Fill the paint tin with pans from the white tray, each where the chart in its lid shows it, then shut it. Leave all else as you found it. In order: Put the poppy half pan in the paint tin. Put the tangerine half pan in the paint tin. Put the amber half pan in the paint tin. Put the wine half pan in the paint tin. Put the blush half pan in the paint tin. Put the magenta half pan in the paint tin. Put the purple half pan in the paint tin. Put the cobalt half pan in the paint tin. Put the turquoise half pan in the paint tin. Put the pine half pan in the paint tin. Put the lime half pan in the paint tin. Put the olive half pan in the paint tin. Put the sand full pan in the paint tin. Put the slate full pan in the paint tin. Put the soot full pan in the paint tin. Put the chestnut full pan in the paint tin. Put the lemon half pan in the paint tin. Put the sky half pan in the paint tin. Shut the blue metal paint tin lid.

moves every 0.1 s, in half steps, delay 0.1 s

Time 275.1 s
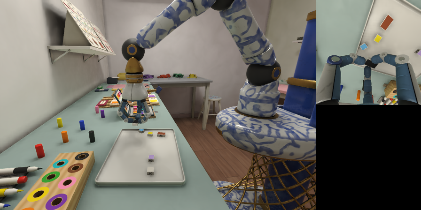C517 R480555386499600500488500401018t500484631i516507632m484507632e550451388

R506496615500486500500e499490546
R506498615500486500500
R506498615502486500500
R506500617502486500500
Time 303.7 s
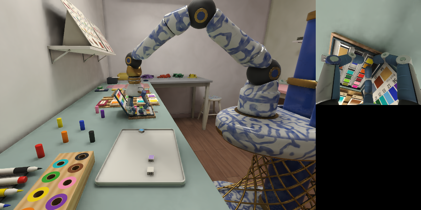C517 R472563427499600500400499495019t500483633i515509633m485509633e537464395

Rt500504500i495497500m505498500
Rt500504500i496497500m505498500
R500502500t500499500i499499499m501499499
Rt500502498i496498497m504497497
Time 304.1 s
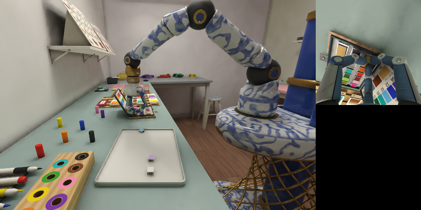C517 R471563427499600500400499495007t500488633i510506633m490506633e537464395

R500504500t500502500i499500500m501499500
Rt500503499i497499499m503498499
R500504500t500503499i496498498m504498498
R500508500t500503498i495497497
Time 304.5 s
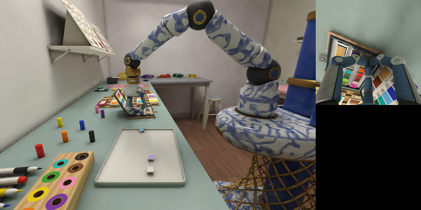C517 R471564427499600500400499495002t500490632i507504631m493504631e536464395

R500516500t500500501i501501501m499501501
R502522500
R502528502t500499502i502501502m498502502
R500528500t500498503i502501503
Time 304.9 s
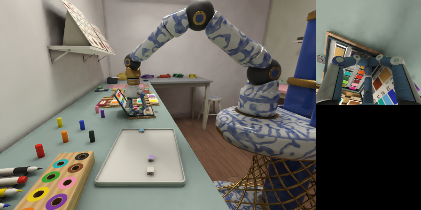C517 R471565427499600500400499495001t500491630i507504630m493504630e536465395

Rt500499502i500500501m500500501
R500526500t500501501i497498500m503498500
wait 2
R500514500500502498500t500499501i499499500m501500500
R500498500500504498500t500494502i504502502m496503502
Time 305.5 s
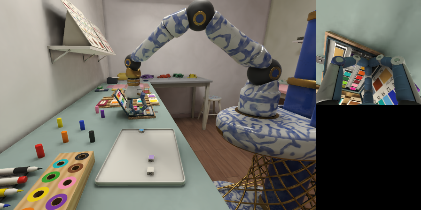C517 R471565427499600500400499495001t500491630i507504630m493504630e536465395

R506476485500512500500t500489503i509506503m490506503
R515454457500524500500t500488504i511507503m489507503
R521450432500532500500t500492502
R525468418500536498500t500497500e535474439
